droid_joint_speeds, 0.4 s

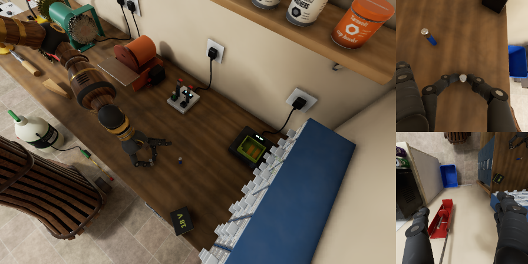R joints 111 -22 5 9 -114 -65, 666 30 573, 0 0 -100, 0 100 0, 126, tips 0 -75 145, 23 74 147, 0 74 147, -23 74 147. L joints -22 48 108 -147 49 -71, 463 451 39, 54 2 -84, 0 -100 -2, 12, tips 0 17 144, 23 -99 133, 0 -13 146, -23 -98 133. Torso joints 935. Camera 731 338 751, -25 41 -88, 78 62 7

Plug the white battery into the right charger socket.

[0.02, 0.00, -0.03, 0.01, 0.02, 0.00, 0.00, 0.000, 0.000, 0.000, 0.000, 0.000, 0.000, 0.000, 0.000, 0.000, 0.000, 0.000, 0.000, -0.04, 0.13, 0.07, 0.04, -0.01, 0.11, 1.00, 0.000, -0.062, -0.036, 0.000, 0.025, 0.021, 0.000, 0.082, -0.061, 0.000, 0.025, 0.021, 0.000]
